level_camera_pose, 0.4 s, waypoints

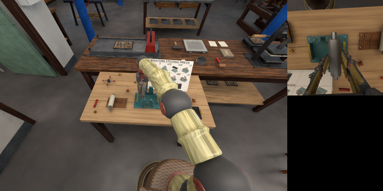R -5 720 591, 0 100 -1, -100 0 6, 39. Base. Head 13 53. Camera 898, 0 80 60, 100 0 0
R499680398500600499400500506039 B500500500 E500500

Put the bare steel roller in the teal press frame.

R510682399500600499400500507029
